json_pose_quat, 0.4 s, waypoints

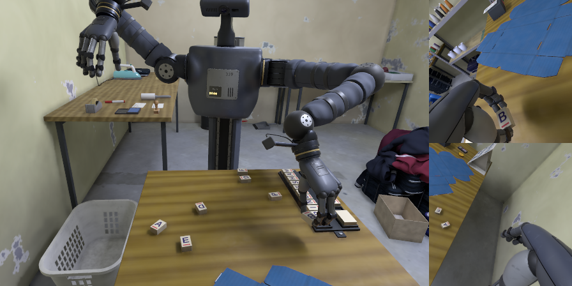R 478 -274 367, 0 0 -100, 100 0 0, 96, tips 15 -12 123, 21 106 124, 4 106 125, -13 107 122, -28 104 102. L 613 281 65, 0 0 -100, -84 -54 0, 31, tips 15 -22 125, 23 -69 125, 6 -69 125, -10 -41 58, -22 -40 53. Base. Camera 1180 111 465, -92 -12 -38, -14 99 3
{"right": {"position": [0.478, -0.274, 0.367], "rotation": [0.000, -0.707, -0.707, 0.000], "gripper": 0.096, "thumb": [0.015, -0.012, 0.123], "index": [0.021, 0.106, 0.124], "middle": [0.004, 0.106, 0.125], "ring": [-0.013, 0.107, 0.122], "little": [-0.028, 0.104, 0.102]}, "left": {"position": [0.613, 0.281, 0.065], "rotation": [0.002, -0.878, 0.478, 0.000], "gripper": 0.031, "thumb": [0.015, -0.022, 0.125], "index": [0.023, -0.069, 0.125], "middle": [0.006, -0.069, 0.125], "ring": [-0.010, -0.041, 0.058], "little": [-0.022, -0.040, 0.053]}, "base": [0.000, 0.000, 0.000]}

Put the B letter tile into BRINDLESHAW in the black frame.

{"left": {"position": [0.606, 0.288, 0.065], "rotation": [-0.001, -0.795, 0.607, 0.000], "gripper": 0.017, "thumb": [0.016, -0.030, 0.123], "index": [0.023, -0.064, 0.125], "middle": [0.006, -0.065, 0.124], "little": [-0.021, -0.040, 0.053]}}
